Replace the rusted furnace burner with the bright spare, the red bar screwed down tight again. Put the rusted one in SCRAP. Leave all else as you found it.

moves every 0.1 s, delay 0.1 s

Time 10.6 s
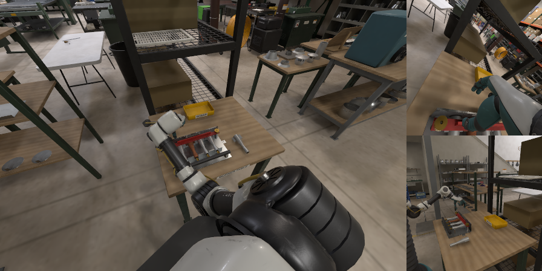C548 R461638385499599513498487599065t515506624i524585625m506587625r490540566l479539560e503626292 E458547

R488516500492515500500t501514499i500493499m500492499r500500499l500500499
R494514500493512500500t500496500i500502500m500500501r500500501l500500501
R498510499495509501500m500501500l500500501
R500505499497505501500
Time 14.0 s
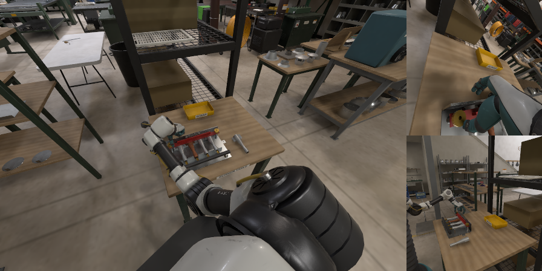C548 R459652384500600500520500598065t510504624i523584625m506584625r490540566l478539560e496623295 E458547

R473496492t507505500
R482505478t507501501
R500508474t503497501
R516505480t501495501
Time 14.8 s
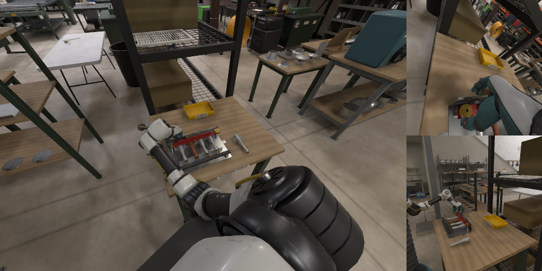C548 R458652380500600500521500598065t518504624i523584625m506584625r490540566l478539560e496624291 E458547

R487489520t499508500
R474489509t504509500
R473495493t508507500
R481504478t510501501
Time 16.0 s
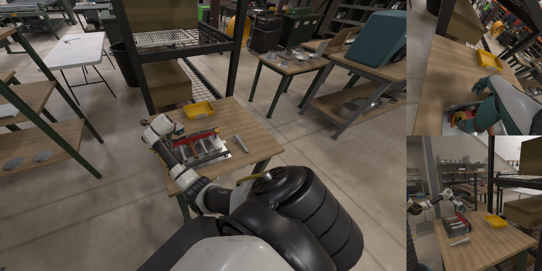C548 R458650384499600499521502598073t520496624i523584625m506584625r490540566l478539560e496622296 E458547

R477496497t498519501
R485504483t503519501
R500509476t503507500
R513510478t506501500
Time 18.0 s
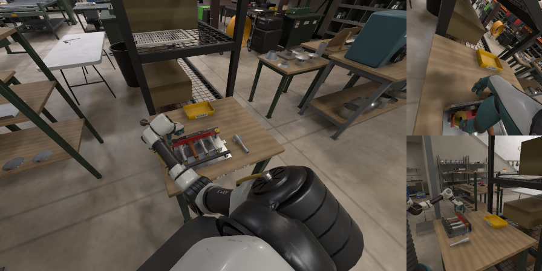C548 R458650384499600498520502598071t518498624i523584625m506584625r490540566l478539560e496622296 E458547

R498487501t500516501
R499489498t502512500
Rt501503500
R500496497
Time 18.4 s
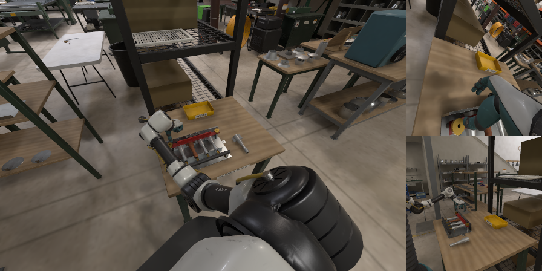C548 R457647385500600500521500598059t514510625i523584625m506584625r490540566l478539560e495621296 E458547

R500497497
hold
hold
R486499496t501499500
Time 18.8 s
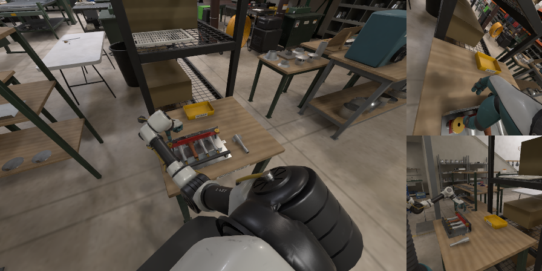C548 R457646385500600500521500598059t514510625i523584625m506584625r490540566l478539560e495621296 E458547

R474500492
R476505490
R490511491
R501512491
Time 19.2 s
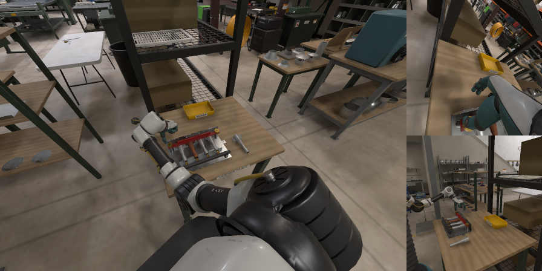C548 R450648382500600500520500598060t515509625i523584625m506584625r490540566l478539560e489619294 E458547

R507509490
R515504489
R521500492
R523498501
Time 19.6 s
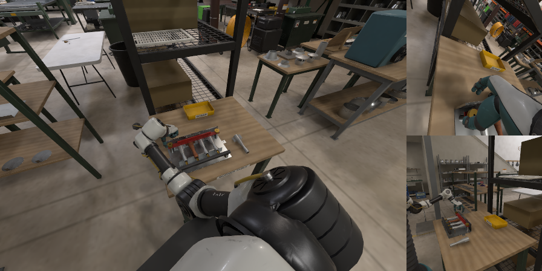C548 R452652379500600500521500598061t516509625i523584625m506584625r490540566l478539560e492622290 E458547

R519496513t498502499
R508493522t498504499
R495490524t499507500
R480489515t503509500
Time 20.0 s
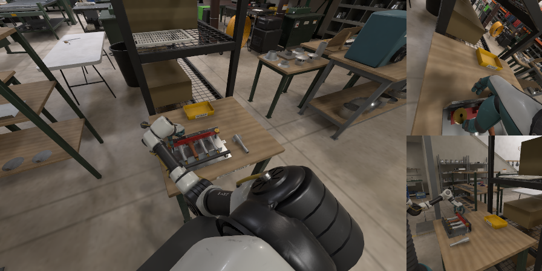C548 R459651383500600500520500598066t512503624i523584625m506584625r490540566l478539560e497623294 E458547

R472491501t506507501
R477500484t508503501
R490507474t505500501
R509508476t501497500
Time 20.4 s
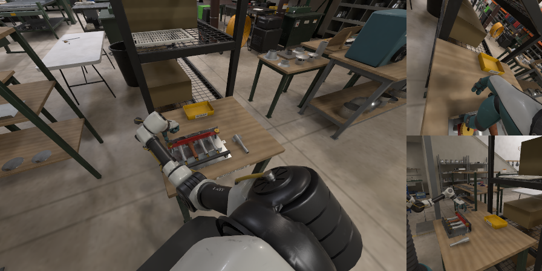C548 R451649384500600500520500598055t515514624i523584625m506584625r490540566l478539560e491619295 E458547

R521503486t498495500
R524498501t497496500
R520497513t494499500
R508493522t494503500
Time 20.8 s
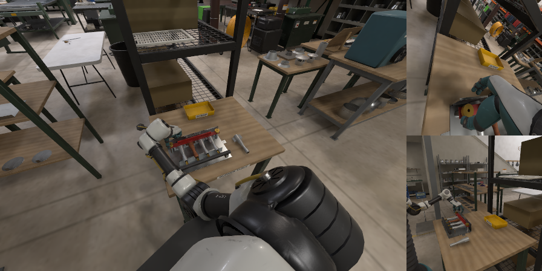C548 R457652379500600500521500598063t519506624i523584625m506584625r490540566l478539560e496624290 E458547

R495490524t497507500
R480489515t501508500
R472492501t505507500
R476500485t508503501
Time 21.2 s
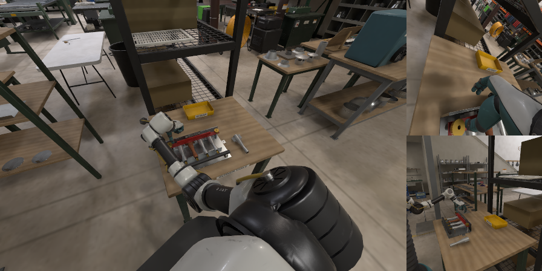C548 R457650386500600500520500598060t507509624i523584625m506584625r490540566l478539560e494621297 E458547

R490507475t507499501
R508508476t505494501
R521507483t502490501
R525499501t498493500
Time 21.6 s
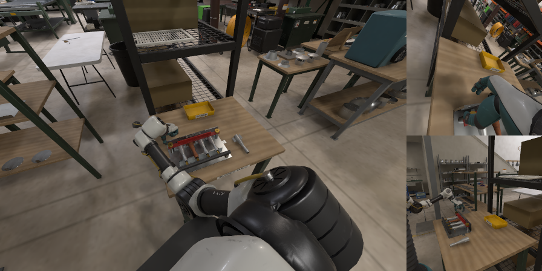C548 R453651379500600500521500598054t519515625i523584625m506584625r490540566l478539560e492622291 E458547

R522498513t495496500
R509493523t494501500
R495490524t495507500
R480488516t499510500
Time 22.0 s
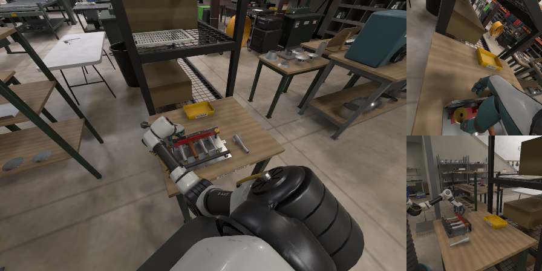C548 R459651383500600500521500598069t514500624i523584625m506584625r490540566l478539560e497624294 E458547

R472491502t505510500
R476500485t510506501
R489508475t509500501
R508509476t506497501
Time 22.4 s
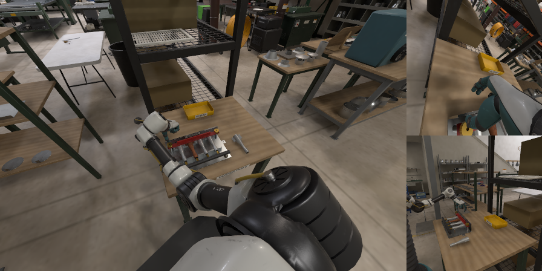C548 R451649384500600500520500598054t512515624i523584625m506584625r490540566l478539560e491619295 E458547

R521508484t504492501
R525508498t500487501
R522508511t494487501
R511505520t490489501
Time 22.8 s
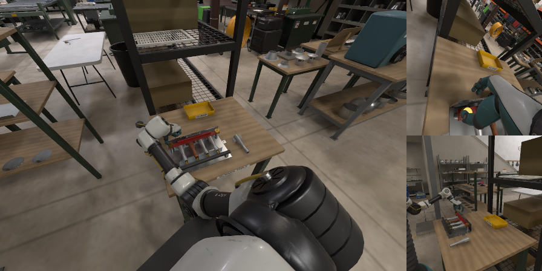C547 R456649380498600501521500598054t526515624i523584625m506584625r490540566l478539560e495623292 E458547

R498500522t489497500
R484497514t489506500
R476497501t492509500
R480502485t496509500
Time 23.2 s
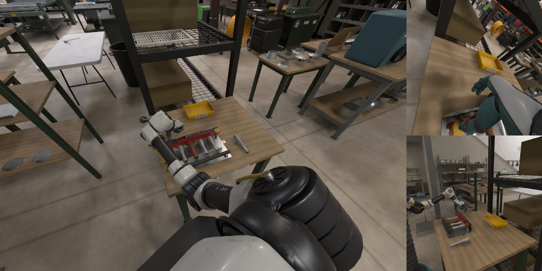C548 R456649386499600499521501598068t514501624i523584625m506584625r490540566l478539560e494620297 E458547

R490508476t504508501
R508509476t505504501
R520509483t506497501
R525509498t505490501
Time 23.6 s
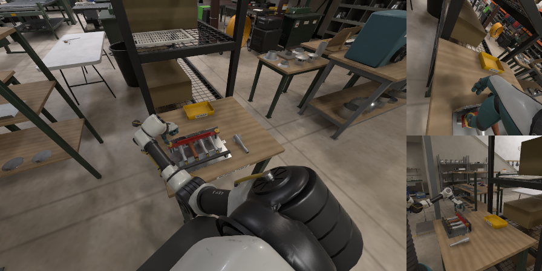C548 R452649381499600501521500598051t511519623i523584625m506584625r490540566l478539560e492621292 E458547

R521508511t500490501
R510504520t496493500
R500499522t493500500
R495494512t494507501
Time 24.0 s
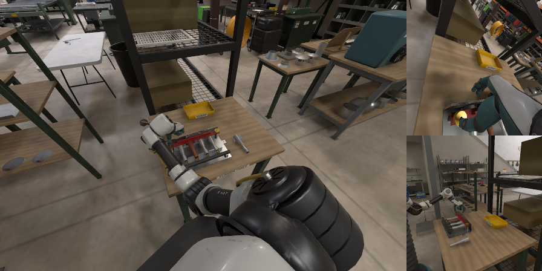C548 R459649383499600499521501598069t519500624i523584625m506584625r490540566l478539560e497623295 E458547

R496491500t498509501
R497491494t499507500
R499493494t501504500
R500495497t501501500
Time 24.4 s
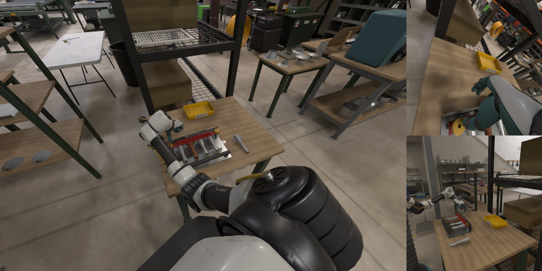C548 R457647385500600500521500598061t513508625i523584625m506584625r490540566l478539560e495621296 E458547

Rt501499500
hold
Rt501500500
hold
